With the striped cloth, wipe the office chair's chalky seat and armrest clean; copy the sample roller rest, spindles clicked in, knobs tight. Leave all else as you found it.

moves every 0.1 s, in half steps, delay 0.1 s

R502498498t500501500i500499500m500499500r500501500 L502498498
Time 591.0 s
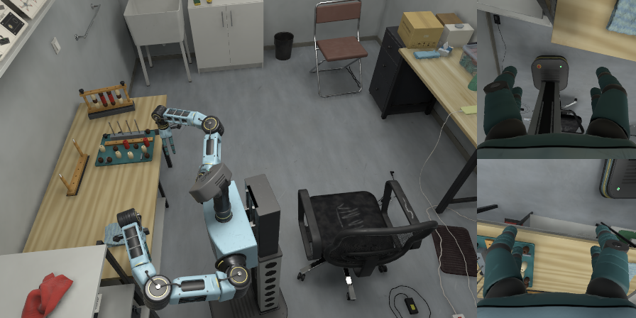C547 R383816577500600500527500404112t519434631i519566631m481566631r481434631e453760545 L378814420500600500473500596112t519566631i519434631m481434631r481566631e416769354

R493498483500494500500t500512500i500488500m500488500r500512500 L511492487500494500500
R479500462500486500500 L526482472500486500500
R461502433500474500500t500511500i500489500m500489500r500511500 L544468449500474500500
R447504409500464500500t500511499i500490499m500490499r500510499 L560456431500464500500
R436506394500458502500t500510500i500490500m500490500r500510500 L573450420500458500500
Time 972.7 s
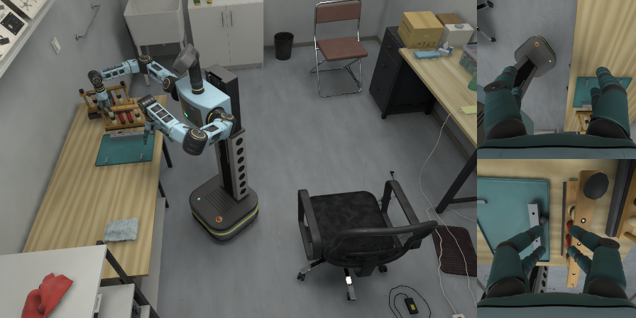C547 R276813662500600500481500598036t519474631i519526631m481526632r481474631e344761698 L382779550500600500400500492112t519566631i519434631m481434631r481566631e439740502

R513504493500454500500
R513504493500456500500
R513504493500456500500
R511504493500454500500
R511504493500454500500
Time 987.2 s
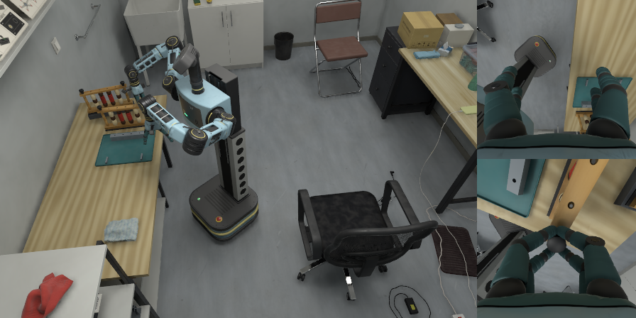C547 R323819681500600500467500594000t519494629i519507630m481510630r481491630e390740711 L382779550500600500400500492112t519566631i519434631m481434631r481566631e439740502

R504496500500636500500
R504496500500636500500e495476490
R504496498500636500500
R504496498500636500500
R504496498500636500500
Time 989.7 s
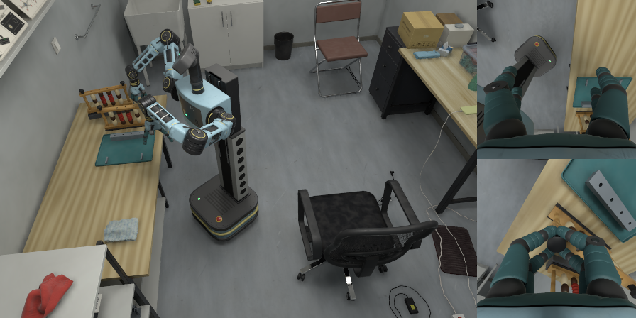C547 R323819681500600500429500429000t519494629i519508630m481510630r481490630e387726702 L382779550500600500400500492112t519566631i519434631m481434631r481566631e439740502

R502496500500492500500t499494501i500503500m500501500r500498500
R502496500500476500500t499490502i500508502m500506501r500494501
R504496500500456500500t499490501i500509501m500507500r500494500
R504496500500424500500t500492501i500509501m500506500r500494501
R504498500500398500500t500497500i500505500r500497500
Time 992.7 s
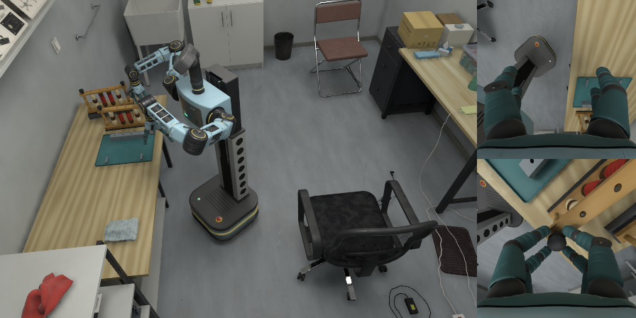C547 R323818681500600500407500537017t518483631i519517631m481517631r481484631e391752714 L382779550500600500400500492112t519566631i519434631m481434631r481566631e439740502

R504500498500380500500e502516504
R502500498500416500500
R502498500
R502498500500486500500
hold
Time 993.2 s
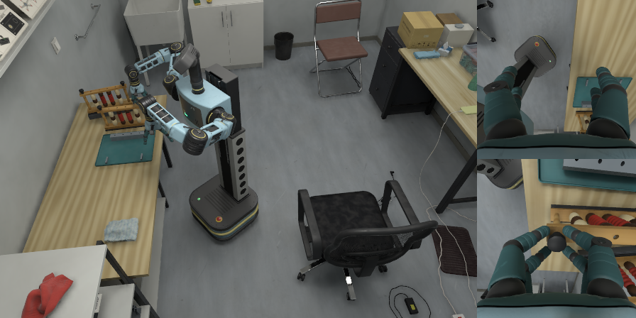C547 R323818681500600500402500482017t518483631i519517631m481517631r481484631e391754715 L382779550500600500400500492112t519566631i519434631m481434631r481566631e439740502

hold
R502498500500504500500t500505500i500495500m500496500r500504500
R502498500500506500500
R502498500500512500500t500505500i500495500m500496500r500504500
R504498500500518500500t500506500i500495500m500495500r500504500
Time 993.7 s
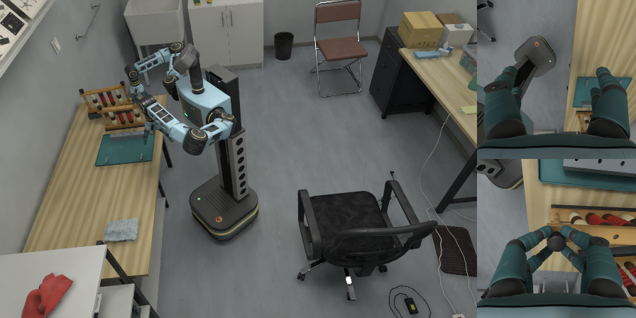C547 R323818681500600500401500485008t518488631i519513631m481514631r481487631e391754715 L382779550500600500400500492112t519566631i519434631m481434631r481566631e439740502

R504498500500534500500t500506500i500495500r500504500
R504498500500554500500t500501500i500499500m500499500r500501500
R502498500500584500500t500506497i500492497m500492497r500507497e498490498
R502500500500612500500t500510495i500486493m500486494r500513494
R502500500500628500500t500513494i500482491m500482492r500517492e500490498
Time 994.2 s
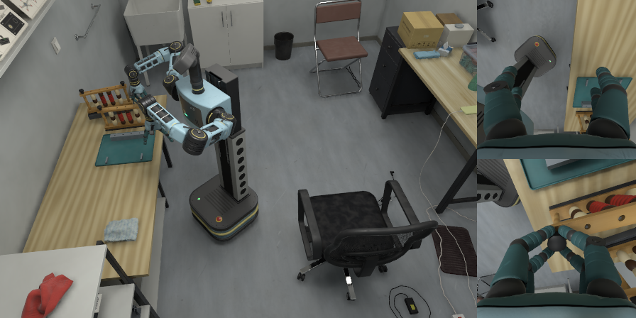C547 R323818681500600499406501533001t519492631i519509631m481510631r481490630e391752714 L382779550500600500400500492112t519566631i519434631m481434631r481566631e439740502

R504498500500634500500t500511495
R504496500500634500500i500485493r500515493e502490498
R504496500500636500500i500485493
R504496500502636500500
R504496498502636500500e498484496
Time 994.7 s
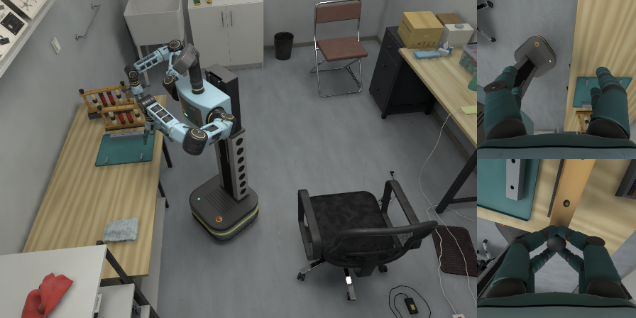C547 R323819681500600500479501598000t520495630i519508630m481509630r481491630e391748714 L382779550500600500400500492112t519566631i519434631m481434631r481566631e439740502

R504496498500634500500
R504496500500634502500
R504496500500636500500e497482494
R504496498500636500500
R504496498500636500500
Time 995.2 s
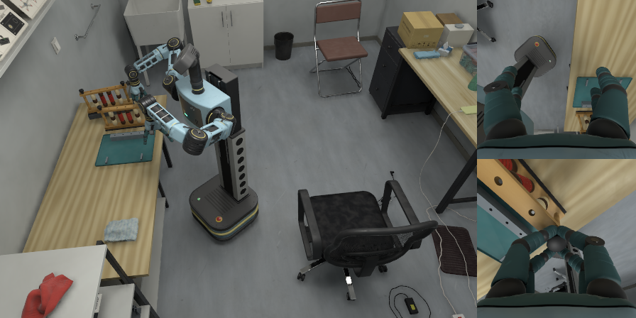C547 R323819681500600500574500568000t520495630i519507630m481509630r481491630e391744712 L382779550500600500400500492112t519566631i519434631m481434631r481566631e439740502

R504496498500636500500e497482494
R504496498500636500500
R504496498500636500500
R504496500500634500500e495478490
R504496500500634500500
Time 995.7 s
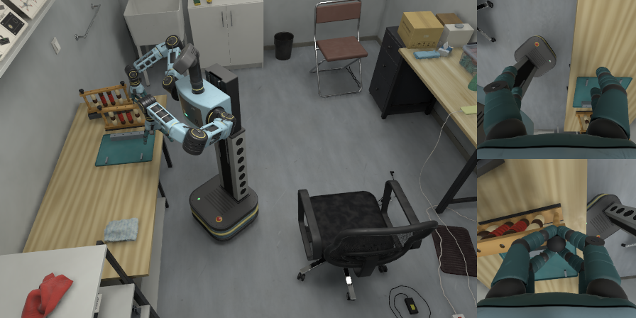C547 R323819681500600500596500471000t520495630i519507630m481509630r481491630e390739710 L382779550500600500400500492112t519566631i519434631m481434631r481566631e439740501

R504496500500636500500
R502496500500636500500e493476487
R504496500500636500500
R504496500500636500500
R504496500500636500500e491472485
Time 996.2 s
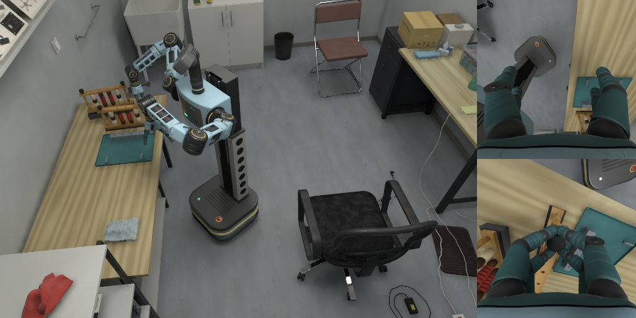C547 R323819681500600500524500403000t520495630i519507630m481509630r481491630e389733707 L382779550500600500400500492112t519566631i519434631m481434631r481566631e439740502

R504496500498634500500
R504496500498634500500
R504496500500628500500
R504496500500590500500
R504496500500546500500
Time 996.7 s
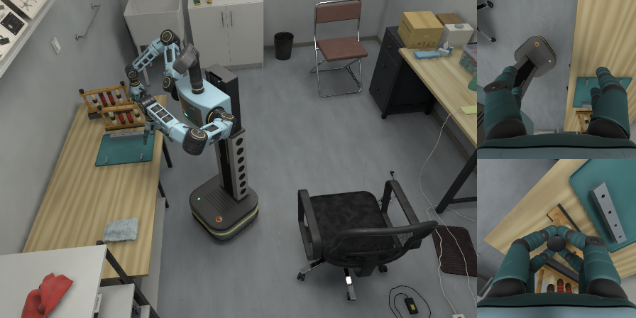C547 R323819681500600500435500424000t520495630i519507630m481509630r481492630e387726703 L382779550500600500400500492112t519566631i519434631m481434631r481566631e439739501

hold
Rt499507497i500487494m500488494r500512494
Rt499505498i500490496m500490496r500510496
Ri500489495
R504496500500498500500t499502499i500493497m500494497r500506497e504508504
R504496500500492500500t499494500i500502499m500501499r500498499
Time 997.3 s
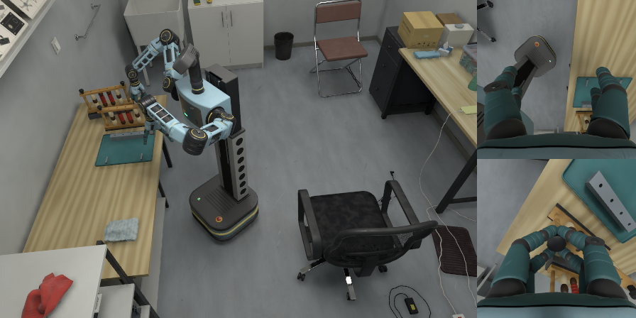C547 R323819681500600500430500428000t520494630i519508631m481509631r481491630e387726703 L382779550500600500400500492112t519566631i519434631m481434631r481566631e439740501

R504496500500476500500t499490501i500508500m500507500r500493500
R504496500500456500500t499489502i500509501m500507501r500493501
R504496498500424502500t499491501i500508501m500507501r500493501
R502498498500398502500t500497500m500505500
R502500500500380500500i500501500m500502500r500499500e506532523
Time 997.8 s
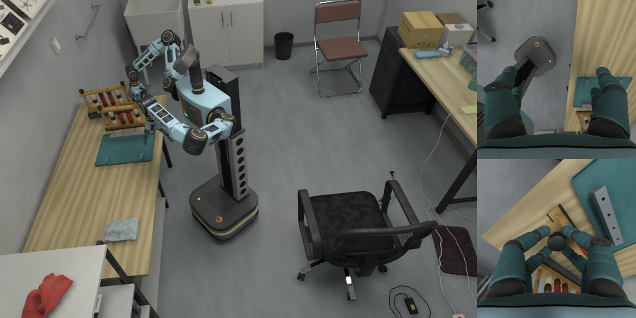C547 R323818681500600500465500406019t518482631i519517631m481517631r481483631e388729705 L382779550500600500400500492112t519566631i519434631m481434631r481566631e439740502

R502500500500374500500t500501500m500499500
R502500500500372500500
R502498500502372500500m500499500e505530516
R502498498502374500500
R502498498502374502500
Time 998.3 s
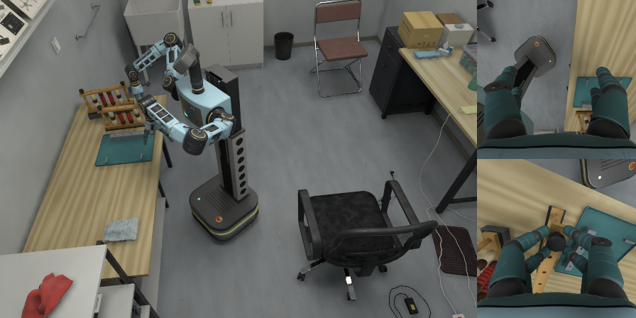C547 R323818681500600500558500418018t519483631i519517631m481517631r481483631e389736709 L382779550500600500400500492112t519566631i519434631m481434631r481566631e439740502

R502498500500372500500
R504498500500372500500e505526512
R504498500500372500500
R504498500500374502500
R502498500500374502500e503522508
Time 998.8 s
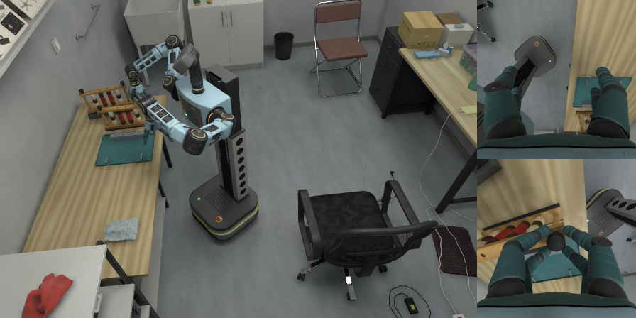C547 R323818681500600500600500502018t519483631i519517631m481517631r481483631e390741711 L382779550500600500400500492112t519566631i519434631m481434631r481566631e439740502

R502498500500372500500
R502500498500372500500
R502500500500372500500e501522508
R504498500500372502500
R504498500500374502500
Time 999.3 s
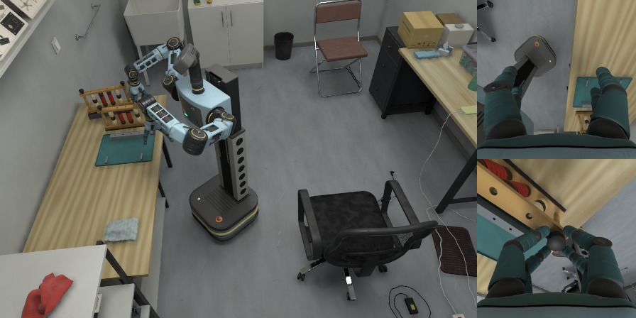C547 R323818681500600499554500584018t519483631i519517631m481517631r481483631e391746713 L382779550500600500400500492112t519566631i519434631m481434631r481566631e439740502

R504498500500374502500e502516504
R502498498500372500500
R502498500502372500500e500520506
R502498500500372500500
R502498500500374502500
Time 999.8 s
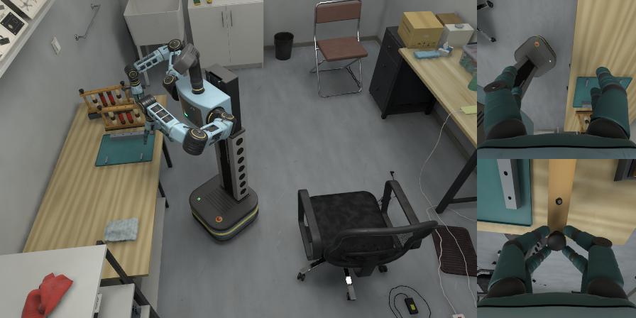C547 R323818681500600500461500592018t519483631i519517631m481517631r481483631e391750714 L382779550500600500400500492112t519566631i519434631m481434631r481566631e439740502

R502498500500374500500
R504498500500372500500e500516504
R504500500500372500500
R502500500500372500500
R502500498500380500500e500514504
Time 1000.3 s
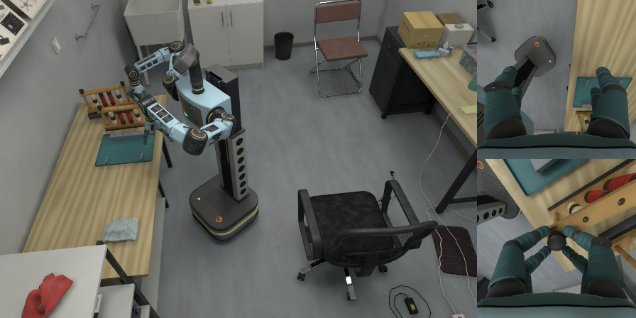C547 R323818681500600500402500519018t519483631i519517631m481517631r481483631e391752715 L382779550500600500400500492112t519566631i519434631m481434631r481566631e439740502

R502498498500416500500
hold
R502498500500486500500
hold
hold
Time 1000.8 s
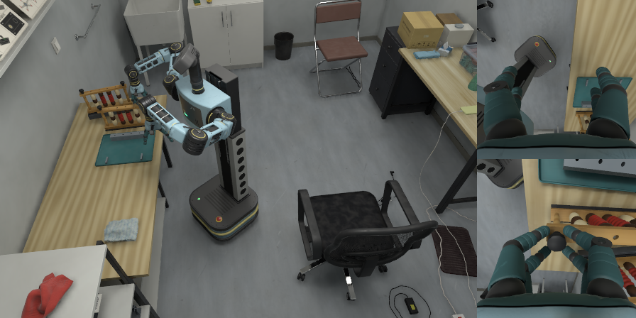C547 R323818681500600500402500482018t519483631i519517631m481517631r481483631e391754715 L382779550500600500400500492112t519566631i519434631m481434631r481566631e439740502

hold
R504498500500504500500t500505500i500494500m500495500r500505500
R504498500500506500500
R504498500500510502500t500505500m500495500
R502498500500518502500t500505500i500494500m500495500r500505500
R502498500500534500500t500505500i500499500m500499500r500505500
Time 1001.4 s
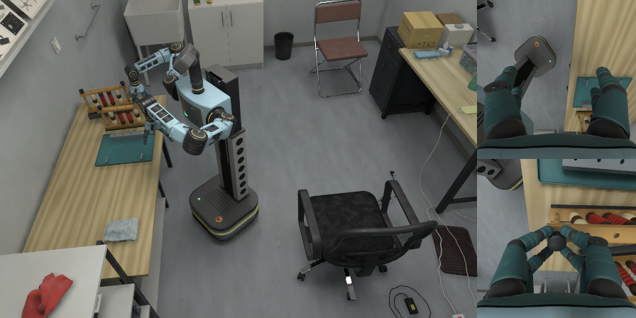C547 R323818681500600500401500488007t519489631i519512632m481512631r481488631e391753715 L382779550500600500400500492112t519566631i519434631m481434631r481566631e439740502

R502498500500554500500t500501500r500505500
R502500500500586500500t500504498i500493497m500493497r500505498e496492498
R502500500500612500500t500508496i500487494m500486494r500509495
R502498500500628500500t500512495i500481492m500481492r500515492e500492498
R504498500500632500500t500511495i500483492
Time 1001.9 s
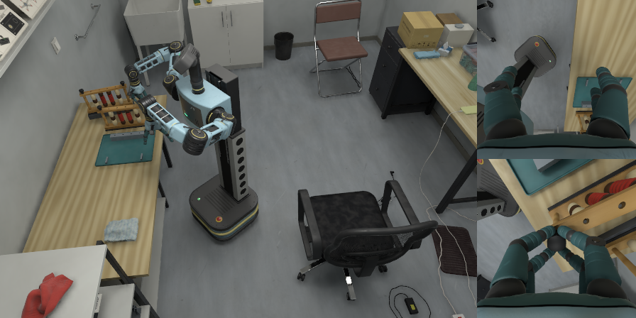C547 R323819681500600500420500560000t519492630i519508630m481508630r481492630e391751714 L382779550500600500400500492112t519566631i519434631m481434631r481566631e439740502

R504496498500634500500m500485493
R504496498500636500500e500488498
R504496498500636500500
R504496498500636500500
R504496498500636500500
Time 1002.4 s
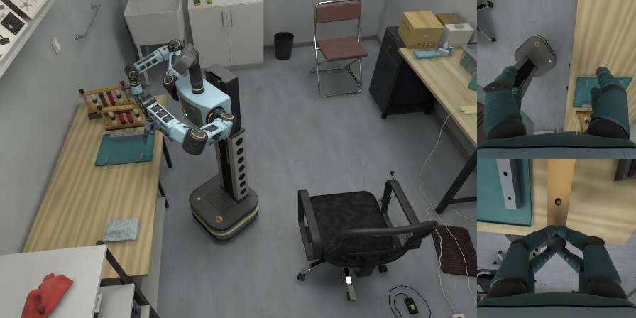C547 R323819681500600500500500600000t520494630i519507630m481508630r481492630e391748714 L382779550500600500400500492112t519566631i519434631m481434631r481566631e439740502

R504496498500636500500e500484496
R504496498500634500500
R504496498500634500500
R504496498502636500500e497482494
R502496498502636500500
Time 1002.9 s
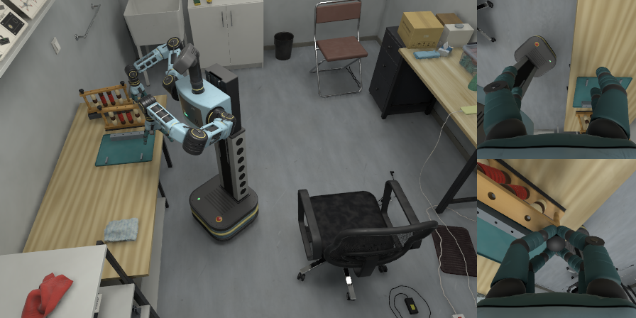C547 R323819681500600500591500542000t520494630i519507630m481508630r481492630e390744712 L382779550500600500400500492112t519566631i519434631m481434631r481566631e439740501

R502496498500636500500
R502496500500634500500
R502496500500634500500e497478492
R502496500500636500500
R502496500500636500500
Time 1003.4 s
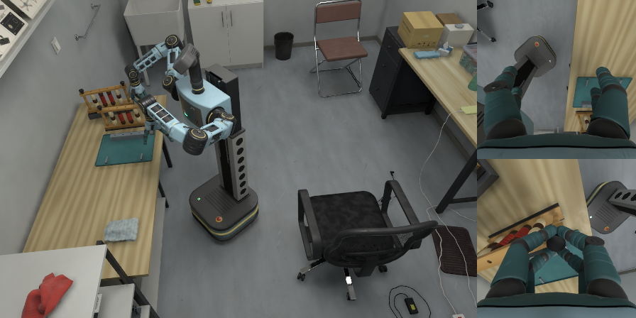C547 R323819681500600500588500452000t520494630i519507630m481508630r481492630e390739710 L382779550500600500400500492112t519566631i519434631m481434631r481566631e439740502

R502496500500636500500e495476488
R502496500500636500500
R504496500500636500500
R504496500500634500500e493472485
R504496500500634500500
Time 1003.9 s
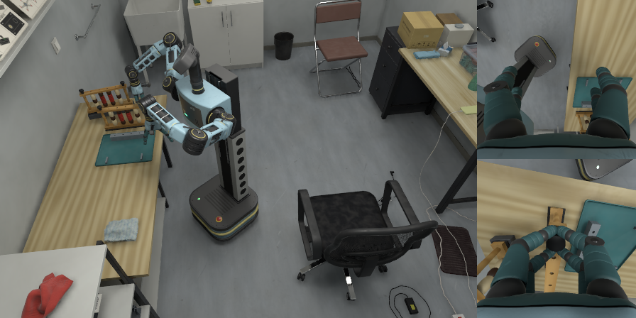C547 R323819681500600500503500400000t520494630i519507630m481508630r481492630e388733707 L382779550500600500400500492112t519566631i519434631m481434631r481566631e439740502

R504496500500636500500
R504496500500628500500e492472479
R504496500500590500500
hold
hold
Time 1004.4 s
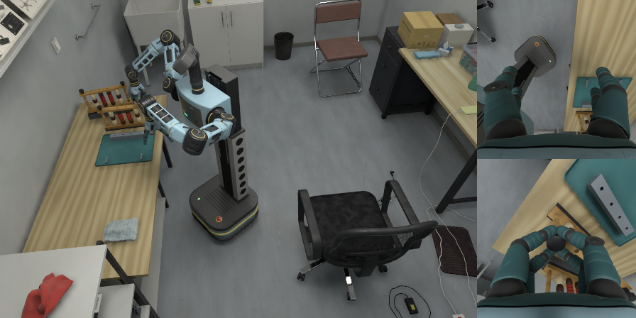C547 R323819681500600500431500428000t520494630i519507630m481508630r481492630e387727703 L382779550500600500400500492112t519566631i519434631m481434631r481566631e439740502

Rt499507497i500487494m500488494r500513494
Rt499508496i500486493m500486493r500514493
hold
R504496500500498500500t499503498i500491496m500491496r500509496
R504496500500492500500t499496500i500501499m500501499r500499499
R504496500500476500500t499490502i500508501m500508501r500493501
R504496500500456500500t499490502i500509501m500509501r500492501
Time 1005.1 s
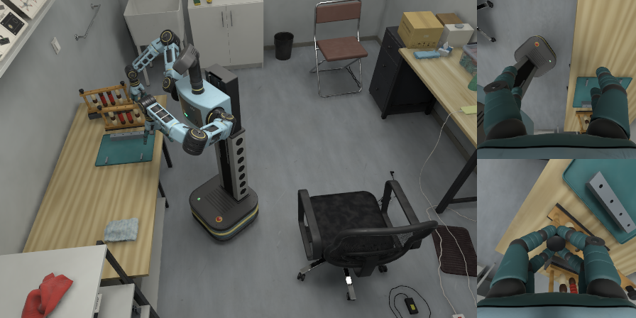C547 R323819681500600500437500423007t519488631i519511631m481511630r481488631e387728704 L382779550500600500400500492112t519566631i519434631m481434631r481566631e439740502

R504496500500424500500t499491502i500509501m500509501r500492501
R504498500500398500500t499496500i500506500m500506500r500495500e507526519
R502498500500380500500t500500499i500502500m500502500r500499500
R502498500500374500500i500499500m500499500
R502498498500372500500t500501500e507532519
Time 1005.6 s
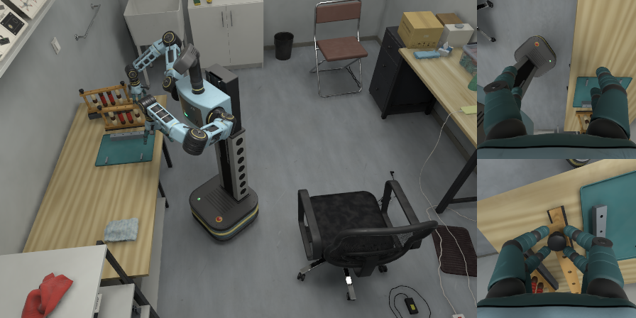C547 R323818681500600500503500400019t519483631i519518631m481518631r481483631e388733707 L382779550500600500400500492112t519566631i519434631m481434631r481566631e439740502

R504498498500372500500
R502498498500372502500
R502498500500372502500
R502500500500374500500e503526512
R504500500502374500500
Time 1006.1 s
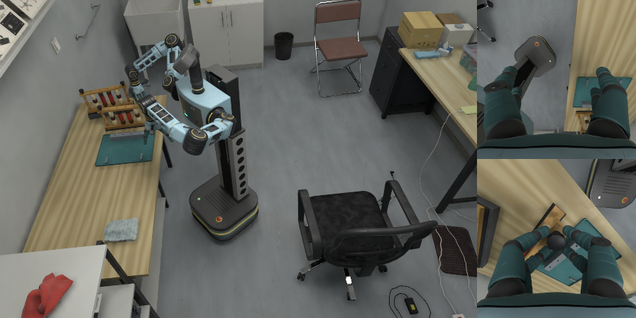C547 R323818681500600499585500447017t518483631i519517631m481517631r481483631e390739710 L382779550500600500400500492112t519566631i519434631m481434631r481566631e439740502

R502498500502372500500
R502498500500372500500e501524510
R502498500500372500500
R504498500500372502500
R504498498500372502500e505522508
